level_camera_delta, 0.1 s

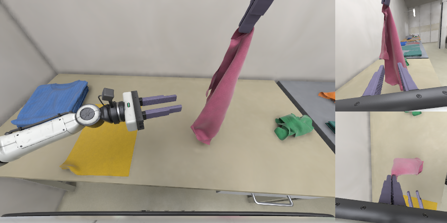R 176 84 325, 4 90 43, -17 43 -89, 3. L 26 305 293, 95 9 29, 29 0 -96, 40. Base. Head 0 50. Camera 1367, 0 77 64, 100 0 0

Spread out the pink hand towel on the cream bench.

R500500500500500500502 L500500500500500500500 B500500500
